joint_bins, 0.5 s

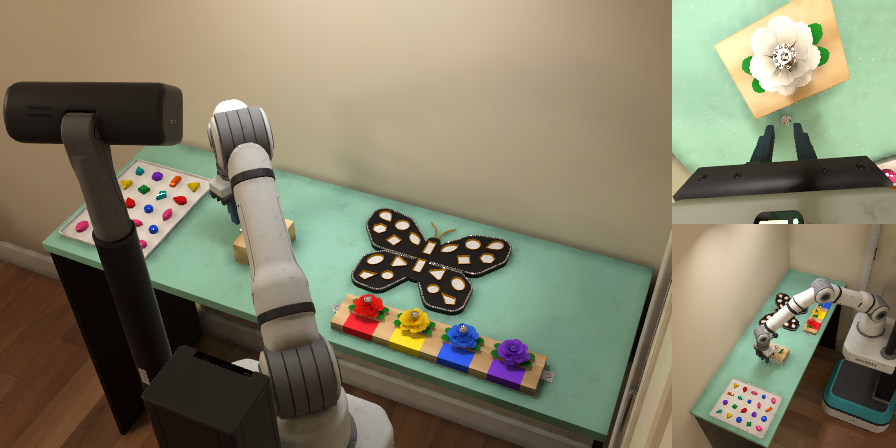R joints -41 51 77 -1 52 -28, 547 427 51, 1 -1 -100, -94 33 -1, 27. Torso joints 462. Base. Camera -612 -449 1267, 66 36 -66, 44 -90 -5

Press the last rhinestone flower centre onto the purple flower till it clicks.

128 131 128 129 125 126 62 128 128 128 128
